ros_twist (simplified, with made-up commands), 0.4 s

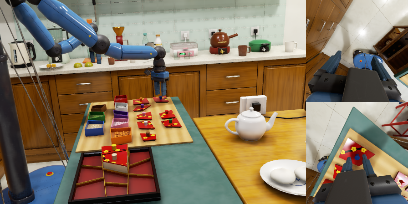R 636 -349 54, 0 0 -100, 25 -97 0, 34. L 555 298 167, 0 0 -100, 0 -100 0, 94. Base. Camera -325 -1689 531, 53 79 -31, 82 -57 -5

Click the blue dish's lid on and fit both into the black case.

right_twist: {linear: {x: -0.001, y: 0.000, z: -0.056}, angular: {x: 0.00, y: 0.00, z: 0.00}}
right_gripper: {position: 0.000}
left_twist: {linear: {x: 0.000, y: 0.000, z: 0.000}, angular: {x: 0.00, y: 0.00, z: 0.00}}
left_gripper: {position: 0.094}
cmd_vel: {linear: {x: 0.000, y: 0.000}, angular: {z: 0.000}}
